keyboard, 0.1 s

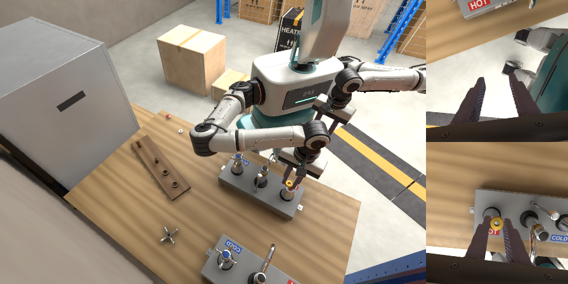R 255 692 370, -1 100 0, -82 -1 57, 25. L 413 671 574, 0 100 1, -72 0 69, 45. Base. Camera 870, -2 78 63, 100 3 0

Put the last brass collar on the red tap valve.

R> d4 f6 w3 x9
